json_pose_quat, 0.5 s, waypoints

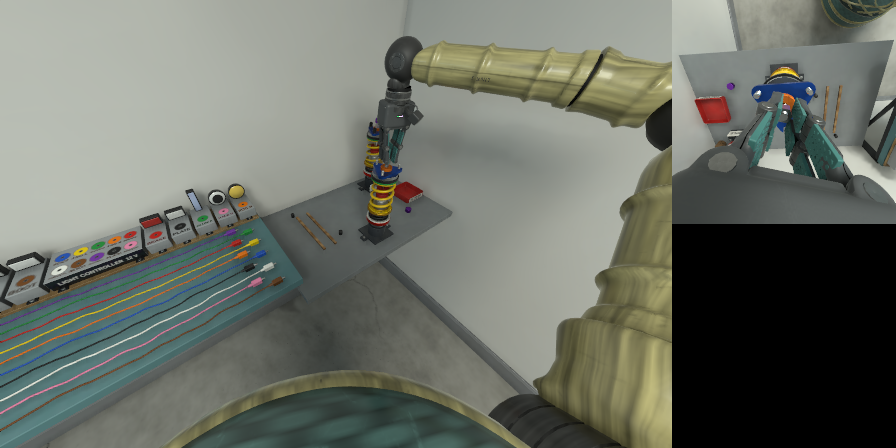R 730 -293 1046, 1 -1 -100, -7 100 -1, 15. Base. Camera 133 -17 1343, 73 -14 -67, -19 -98 0
{"arm": {"position": [0.730, -0.293, 1.046], "rotation": [0.005, -0.035, 0.999, -0.003], "gripper": 0.015}, "base": [0.000, 0.000, 0.000]}

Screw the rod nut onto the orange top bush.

{"arm": {"position": [0.729, -0.292, 1.041], "rotation": [0.005, -0.005, 1.000, -0.003], "gripper": 0.007}}
